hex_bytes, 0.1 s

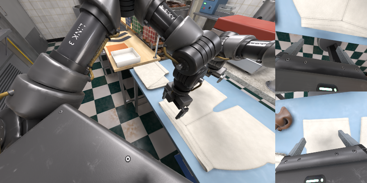R 472 401 463, 47 82 33, 58 0 -82, 110. L 164 398 232, 0 100 0, 35 0 -94, 110. Base. Head 29 51. Camera 1382, 0 77 63, 100 0 0

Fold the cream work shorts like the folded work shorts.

80080080080080080000080080080080080080000091880282F800800
